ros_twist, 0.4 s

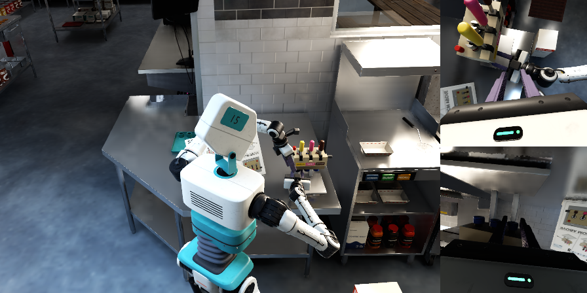R 604 -72 99, 87 45 -19, -46 89 -1, 36. L 461 -104 235, 32 -20 -93, -54 -84 0, 40. Base. Camera -924 -775 1397, 64 52 -56, 61 -79 -4

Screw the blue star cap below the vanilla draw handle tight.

right_twist: {linear: {x: -0.002, y: 0.000, z: 0.001}, angular: {x: 0.01, y: 0.00, z: -1.23}}
right_gripper: {position: 0.036}
left_twist: {linear: {x: 0.000, y: 0.000, z: 0.000}, angular: {x: 0.00, y: 0.00, z: 0.00}}
left_gripper: {position: 0.040}
cmd_vel: {linear: {x: 0.000, y: 0.000}, angular: {z: 0.000}}
